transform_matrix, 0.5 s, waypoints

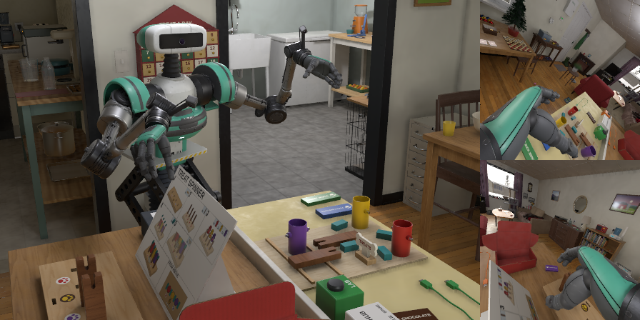R 606 -514 1134, 50 -17 -85, 29 -89 35, 72, tips 15 3 124, 24 90 126, 6 90 126, -10 40 66, -22 39 60. L 478 303 1236, 55 -75 -37, -77 -62 12, 96, tips 15 12 123, 21 -106 124, 4 -106 125, -13 -107 122, -28 -104 102. Base. Camera 1613 -1267 1592, -66 67 -32, 72 70 -1
right matrix: 0.815 0.290 0.502 0.606 0.420 -0.892 -0.167 -0.514 0.399 0.347 -0.849 1.134; gripper: 0.072; thumb: 0.015 0.003 0.124; index: 0.024 0.090 0.126; middle: 0.006 0.090 0.126; ring: -0.010 0.040 0.066; little: -0.022 0.039 0.060
left matrix: 0.326 -0.771 0.548 0.478 -0.218 -0.625 -0.750 0.303 0.920 0.125 -0.372 1.236; gripper: 0.096; thumb: 0.015 0.012 0.123; index: 0.021 -0.106 0.124; middle: 0.004 -0.106 0.125; ring: -0.013 -0.107 0.122; little: -0.028 -0.104 0.102
base: 0.000 0.000 0.000

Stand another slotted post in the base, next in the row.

right matrix: 0.818 0.290 0.497 0.612 0.422 -0.889 -0.175 -0.502 0.391 0.353 -0.850 1.135; thumb: 0.015 0.004 0.124; little: -0.021 0.039 0.059
left matrix: 0.332 -0.770 0.545 0.484 -0.207 -0.623 -0.754 0.316 0.920 0.138 -0.366 1.230
base: 0.041 0.092 0.044
